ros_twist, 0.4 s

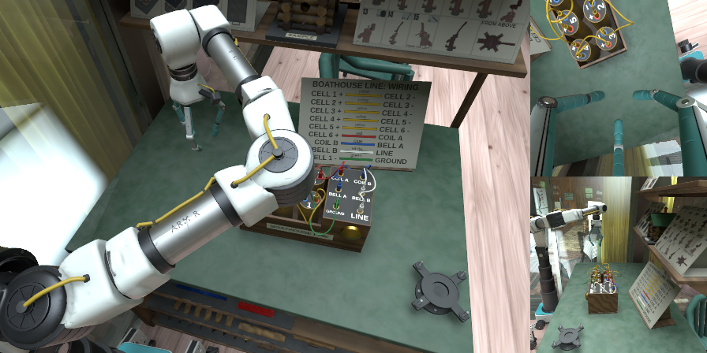R 518 -251 340, 4 0 -100, -58 81 -3, 52, tips 0 -33 200, 29 17 200, -28 16 199. Base. Camera -84 -555 992, 60 14 -78, 19 -98 -3

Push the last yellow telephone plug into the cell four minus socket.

twist: {linear: {x: -0.053, y: 0.087, z: 0.006}, angular: {x: -0.01, y: -0.02, z: 0.00}}
gripper: {position: 0.052}
thumb: {thumb_x: 0.000, thumb_y: 0.000, thumb_z: 0.000}
index: {index_x: 0.000, index_y: 0.000, index_z: 0.000}
middle: {middle_x: 0.000, middle_y: 0.000, middle_z: 0.000}
cmd_vel: {linear: {x: 0.000, y: 0.000}, angular: {z: 0.000}}
